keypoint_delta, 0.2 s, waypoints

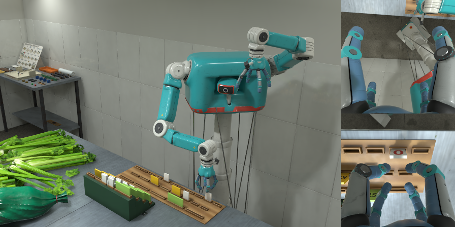R 182 970 1514, 2 100 0, 8 -1 -100, 38, tips 0 -26 123, 25 0 123, 0 26 124, -26 0 123. L 365 442 1504, 0 100 0, -99 0 -14, 126, tips 0 73 123, 73 0 123, 0 -73 123, -73 0 123. Base. Camera 1063, 0 36 93, 100 -1 0

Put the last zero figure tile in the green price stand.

R508519510501501491499501508t500505500i496500500m500494500r505500500 L500500500 B500500500
